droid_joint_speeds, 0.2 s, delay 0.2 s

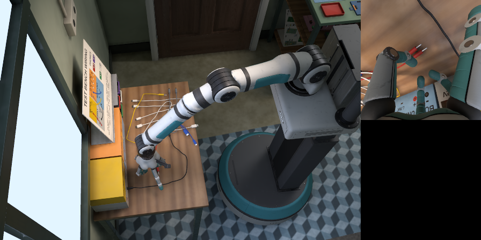R joints -12 79 57 0 44 9, 709 144 828, -1 0 -100, 100 6 -1, 36, tips 0 -26 133, 113 -37 129, 15 21 133, -15 21 133, -113 -37 129. Torso joints 849. Base. Camera 628 781 2360, -5 -49 -87, -99 11 0

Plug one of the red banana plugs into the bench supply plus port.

[-0.01, 0.20, -0.22, -0.03, 0.04, 0.00, 0.77, 0.000, 0.000, 0.000, 0.000, 0.000, 0.000, 0.000, 0.000, 0.000, 0.000, 0.000, 0.000, 0.000, 0.000, 0.000, 0.000, 0.000, 0.000, 0.00]
